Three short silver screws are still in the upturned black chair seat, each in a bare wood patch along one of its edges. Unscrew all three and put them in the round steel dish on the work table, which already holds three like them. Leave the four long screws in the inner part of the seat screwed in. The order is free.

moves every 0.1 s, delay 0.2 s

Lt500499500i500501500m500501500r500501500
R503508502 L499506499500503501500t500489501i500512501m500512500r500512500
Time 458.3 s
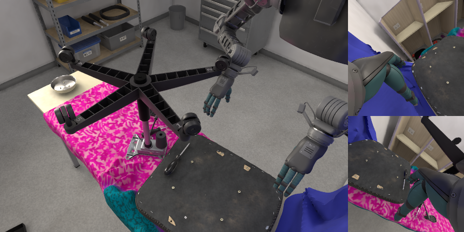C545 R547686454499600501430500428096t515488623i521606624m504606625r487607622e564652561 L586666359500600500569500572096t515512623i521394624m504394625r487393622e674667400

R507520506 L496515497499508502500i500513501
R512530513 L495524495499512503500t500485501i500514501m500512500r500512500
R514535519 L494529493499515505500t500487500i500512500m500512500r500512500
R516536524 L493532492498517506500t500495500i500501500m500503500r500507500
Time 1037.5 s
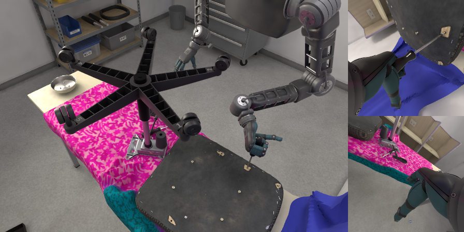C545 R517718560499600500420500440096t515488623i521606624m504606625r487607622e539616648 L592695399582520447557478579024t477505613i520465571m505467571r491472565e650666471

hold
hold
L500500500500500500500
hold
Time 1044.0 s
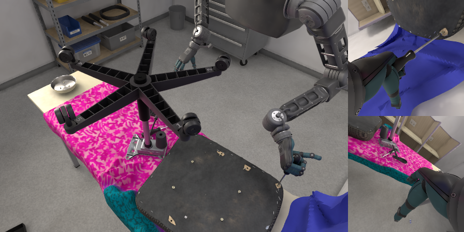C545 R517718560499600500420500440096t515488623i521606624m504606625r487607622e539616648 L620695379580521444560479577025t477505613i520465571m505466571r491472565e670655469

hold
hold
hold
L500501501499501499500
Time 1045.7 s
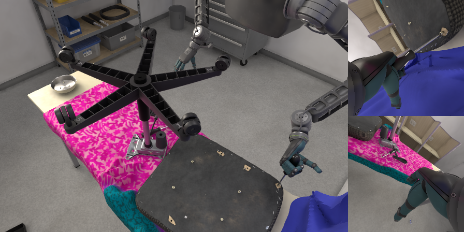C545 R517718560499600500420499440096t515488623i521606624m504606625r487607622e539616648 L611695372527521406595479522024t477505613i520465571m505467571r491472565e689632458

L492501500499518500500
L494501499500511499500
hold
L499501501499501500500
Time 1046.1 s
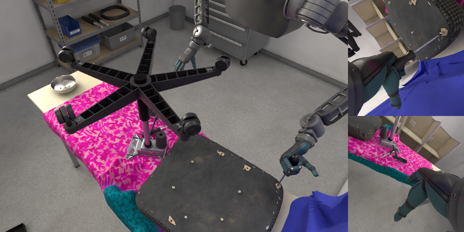C545 R517718560499600500420500440096t515488623i521606624m504606625r487607622e539616648 L606696372501521402598479497024t477505613i520465571m505467571r491472565e692627455

hold
hold
L498500500499505500500e501492489
L495501500499511500500
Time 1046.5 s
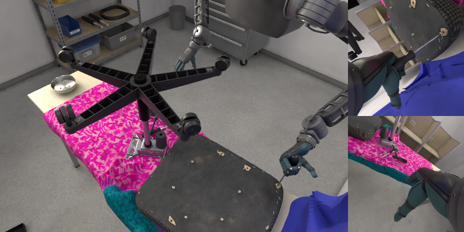C545 R517718560499600500420500440096t515488623i521606624m504606625r487607622e539616648 L606696372498521402597478493024t477505613i520465571m505467571r491472565e692626455

L495501499499513500500
L494500501499513500500
L495500501499513501500e497482474
L495500501499513501500e497490484
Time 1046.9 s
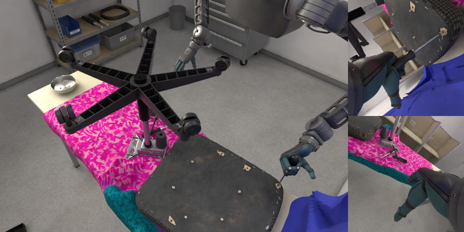C545 R517718560499600500420499440096t515488623i521606624m504606625r487607622e539616648 L604696372486521403596478482024t477505613i520465571m505467571r491472565e693621448

L493500502499513500500e498497493
L493500502499513500500e498499495
L495500502499513501500e498498494
L496500502499513501500e497498492
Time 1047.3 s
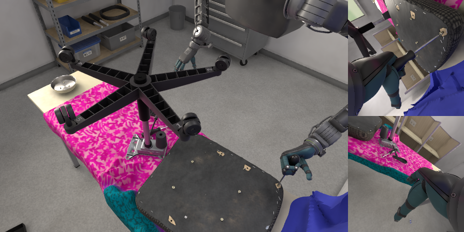C545 R517718560499600500420500440096t515488623i521606624m504606625r487607622e539616648 L601696373468521408591479464024t477505613i520465571m505467571r491472565e692616442

L493500503499514500500e496497490
L493500504499514500500e495497488
L495500504499513501500e495494486
L497500504499512501500e494496486
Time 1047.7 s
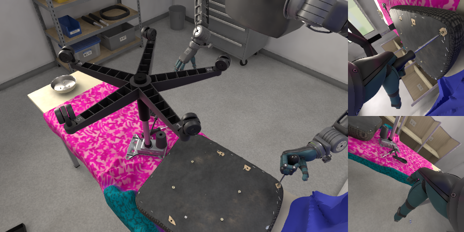C545 R517718560499600500420500440096t515488623i521606624m504606625r487607622e539616648 L598696374452521415582478448024t477505613i520465571m505467571r491472565e691615439

L497501502500508500500e496497491
L497501501500504500500
hold
L500500501
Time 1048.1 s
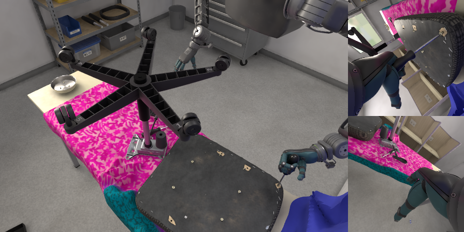C545 R517718560499600500420499440096t515488623i521606624m504606625r487607622e539616648 L596696376439521424573479435024t477505613i520465571m505467571r491472565e689612434

L501500501499499501500
L502500499499495501500e503505508
L504500497500490501500e505507513
L505500498500488501500e506510518
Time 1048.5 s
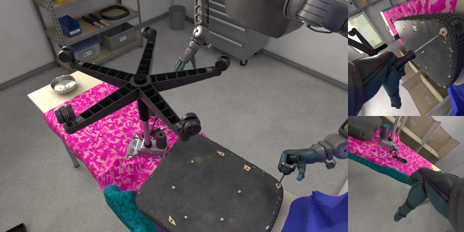C545 R517718560499600500420499440096t515488623i521606624m504606625r487607622e539616648 L595696376439521424573478435024t477505613i520465571m505467571r491472565e689612434

L505500499499487501500e506513522
L505500499499487501500
L504501498500487500500
L504501498500487500500
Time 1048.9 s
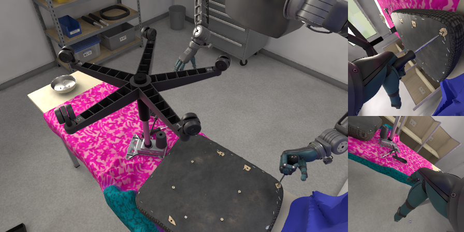C545 R517718560499600500420499440096t515488623i521606624m504606625r487607622e539616648 L598696374449521416581479446025t477505613i520465571m505467571r491472565e691616440

L505500499499487501500
L503500500499492501500
L501501501
hold
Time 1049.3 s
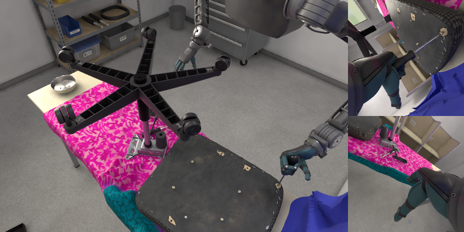C545 R517718560499600500420499440096t515488623i521606624m504606625r487607622e539616648 L601696373468521408591479464025t477505613i520465571m505467571r491472565e692625454

hold
hold
Le500498496
Le501493491
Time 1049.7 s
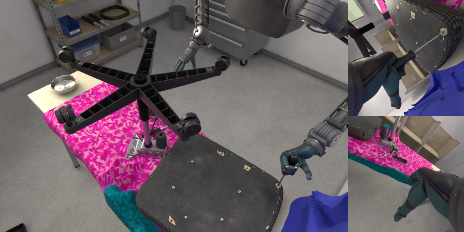C545 R517718560499600500420499440096t515488623i521606624m504606625r487607622e539616648 L601696373470521407592479466025t477505613i520465571m505467571r491472565e692626456

Le501491488
Le500490485
Le500488483
L500500500499499500500e499487481
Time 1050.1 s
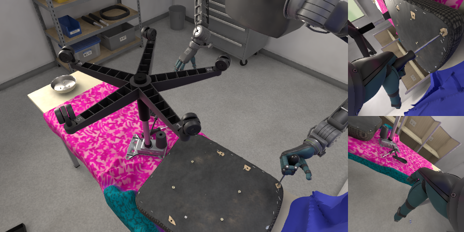C545 R517718560499600500420500440096t515488623i521606624m504606625r487607622e539616648 L601696373470521407592479466025t477505613i520465571m505467571r491472565e693623452

Le498486480
hold
hold
hold
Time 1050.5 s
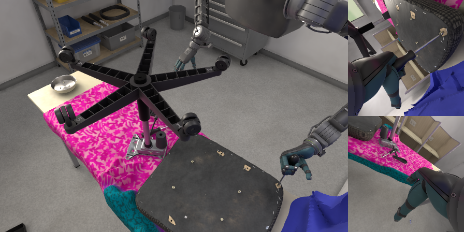C545 R517718560499600500420499440096t515488623i521606624m504606625r487607622e539616648 L601696373470521407592479466025t477505613i520464571m505467571r491472565e692617444

L503501499500494500500
L505501499500489500500
L506501501500487501500
L504501501499488500500
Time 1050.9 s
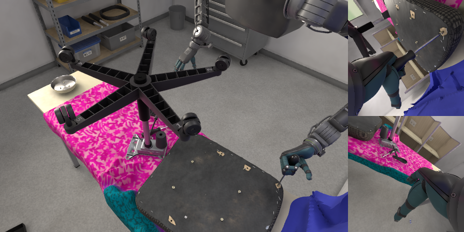C545 R517718560499600500420499440096t515488623i521606624m504606625r487607622e539616648 L602696372474521406593478469025t477505613i520464571m505466571r491472566e692619446

L502501501499492500500
L500501502
hold
hold
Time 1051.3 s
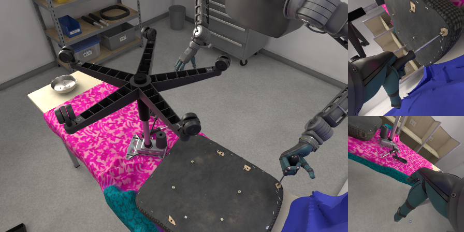C545 R517718560499600500420500440096t515488623i521606624m504606625r487607622e539616648 L604696372489521403596479484025t477505613i520464571m505466571r491472565e690633465

hold
Le503494490
Le505487480
L501501500e505483475
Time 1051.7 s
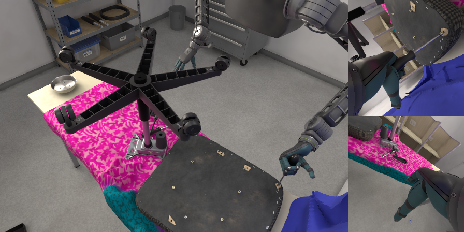C545 R517718560499600500420499440096t515488623i521606624m504606625r487607622e539616648 L604696372489520403596478485025t477505613i520464571m505466571r491472565e690633466

Le504482473
Le503481471
L501501501e501485477
hold
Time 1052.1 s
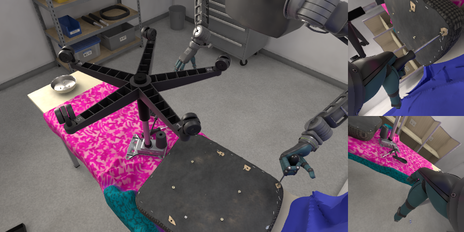C545 R517718560499600500420500440096t515488623i521606624m504606625r487607622e539616648 L604696372489520403596479484025t477505613i520464571m505466571r491472565e692626456

hold
L501501500500498500500
L503501500500492500500
L506501500500485500500
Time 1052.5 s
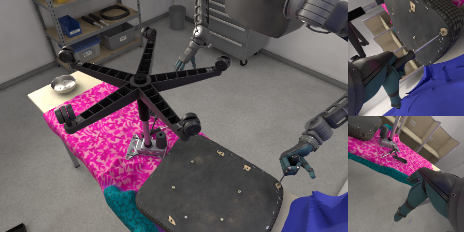C545 R517718560499600500420499440096t515488623i521606624m504606625r487607622e539616648 L604696372489521403596479484025t477505613i520464571m505466571r491472565e693622450

L508501501500481500500
L509501501500480500500
L508501502500480499500
L508501503500480499500
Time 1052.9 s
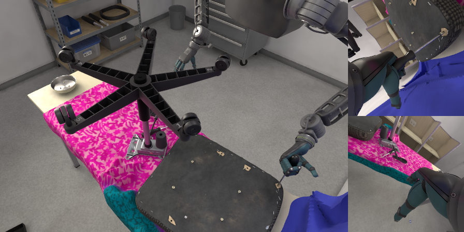C545 R517718560499600500420500440096t515488623i521606624m504606625r487607622e539616648 L607696372506521402598479502025t477505613i520464572m505466571r491472565e691629457

L509500505499480500500
L509501505499479500500
L508501504500479500500
L506500505500480499500
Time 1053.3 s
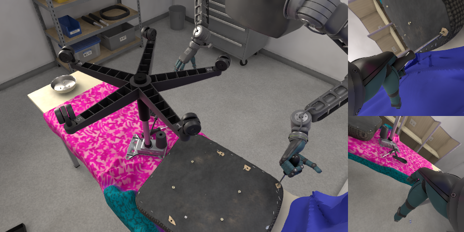C545 R517718560499600500420499440096t515488623i521606624m504606625r487607622e539616648 L612696373534521408593479529025t477505613i520464572m505466571r491472566e687637462

L506500505500480499500
L507501505500480500500
L506501505500480500500
L506501507500480500500
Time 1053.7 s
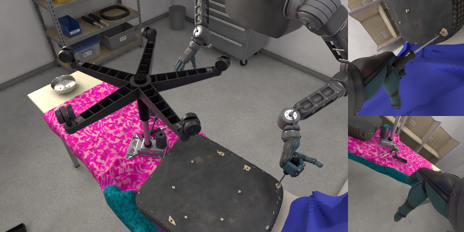C545 R517718560499600500420500440096t515488623i521606624m504606625r487607622e539616648 L616695375559521422581478555025t477505613i520464572m505466571r491472566e679647468

L504500507500480499500
L504500507500481499500
L503500505499488500500
L501501502499495500500
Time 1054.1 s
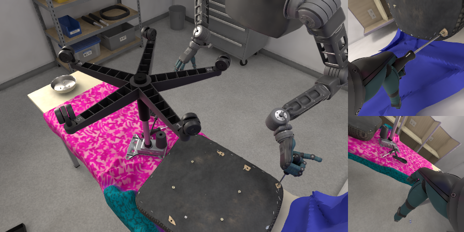C545 R517718560499600500420499440096t515488623i521606624m504606625r487607622e539616648 L620696379578521442562478575025t477505613i520464572m505466571r491472566e668656473

hold
hold
L500501501500498500500
L502500503500492500500
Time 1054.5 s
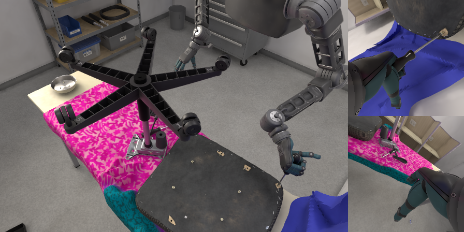C545 R517718560499600500420500440096t515488623i521606624m504606625r487607622e539616648 L620696380584521450554479582025t477505613i520464572m505466571r491472565e664660474

L503500505500485500500
L502500508499482500500
L502500508499482500500
L503500506500482500500
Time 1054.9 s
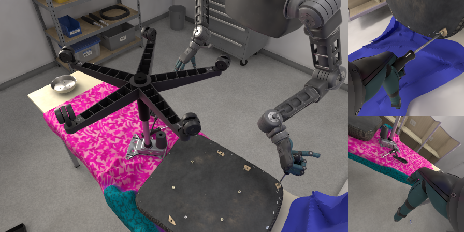C545 R517718560499600500420500440096t515488623i521606624m504606625r487607622e539616648 L621696382589521459545478587025t477505613i520464572m505466571r491472565e659662474

L501500507500481499500
L500500507500481499500
L500500507500482500500
L501500507500482500500
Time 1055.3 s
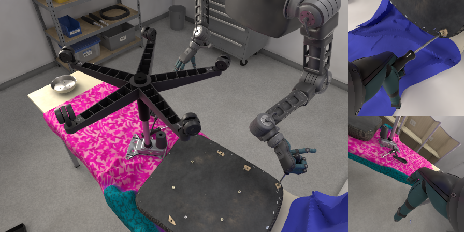C545 R517718560499600500420499440096t515488623i521606624m504606625r487607622e539616648 L623696385596521481524478595025t477505613i520464571m505466571r491472565e647667474

L500500507500483500500
L499500504500489500500
hold
hold
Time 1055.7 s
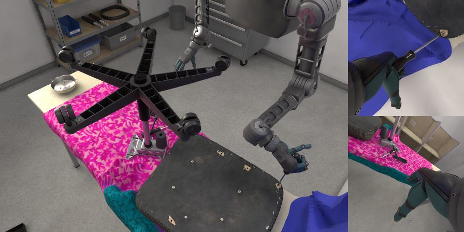C545 R517718560499600500420499440096t515488623i521606624m504606625r487607622e539616648 L623696390597521510495478597025t477505613i520464571m505466571r491472565e636670472

hold
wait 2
L499500500
L498500500
hold
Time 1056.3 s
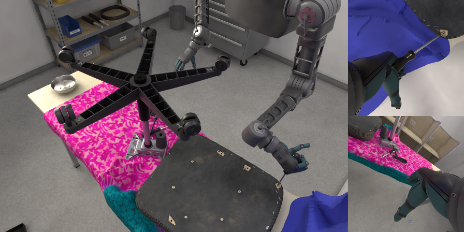C545 R517718560499600500420500440096t515488623i521606624m504606625r487607622e539616648 L623696391597521513492478597025t477505613i520464571m505466571r491472565e634671472

L498500499
L498500499
L497500499
hold
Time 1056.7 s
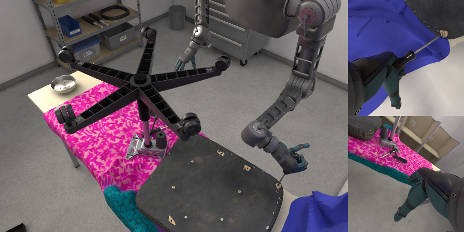C545 R517718560499600500420500440096t515488623i521606624m504606625r487607622e539616648 L622696391597521513492478597025t477505613i520464572m505466571r491472565e634671471

L498500500
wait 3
L499500499
hold
hold
L499499500
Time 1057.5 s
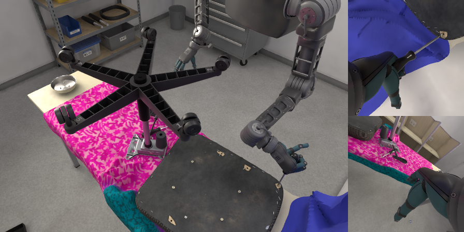C545 R517718560499600500420500440096t515488623i521606624m504606625r487607622e539616648 L621696391597521513492478597025t477505613i520464572m505466571r491472565e633671471

hold
hold
hold
L499499499
hold
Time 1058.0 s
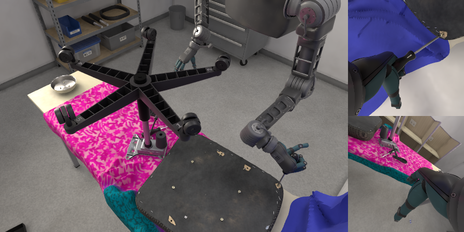C545 R517718560499600500420500440096t515488623i521606624m504606625r487607622e539616648 L621695391597520513492478597025t477505613i520464572m505466571r491472565e633671471

L500498499
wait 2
L499499500
hold
L499499499
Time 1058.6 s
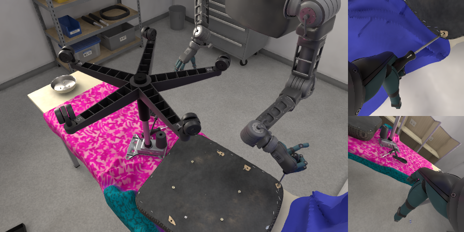C545 R517718560499600500420500440096t515488623i521606624m504606625r487607622e539616648 L622695391597520513492478597025t477505613i520464572m505466571r491472565e633671471

hold
hold
hold
hold
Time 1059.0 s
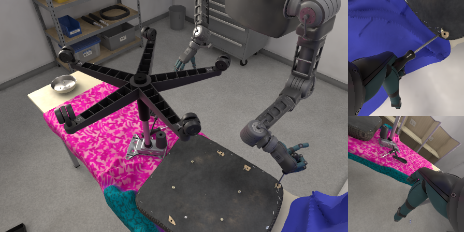C545 R517718560499600500420500440096t515488623i521606624m504606625r487607622e539616648 L621695390597521513492478597025t477505613i520464571m505466571r491472565e633671471

L497489501500504500500
L491480503499509499500
L485483505499514499500
L481492506500516500500
L479498507500518500500
